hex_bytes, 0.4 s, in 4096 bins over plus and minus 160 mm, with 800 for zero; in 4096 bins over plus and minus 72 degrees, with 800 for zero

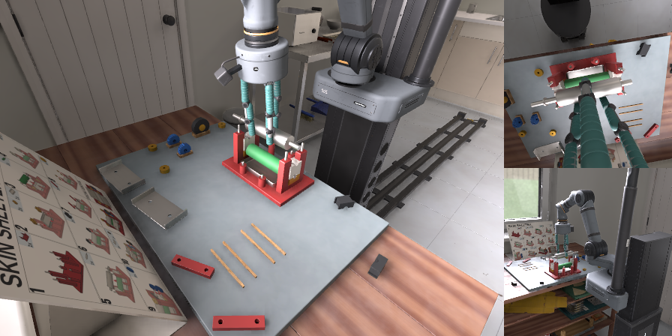R 41 315 570, 10 99 9, 96 -7 -27, 50. Base. Camera 467, 2 60 80, 100 -3 0

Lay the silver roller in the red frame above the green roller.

80F7F483A7FE804826B0D800800800
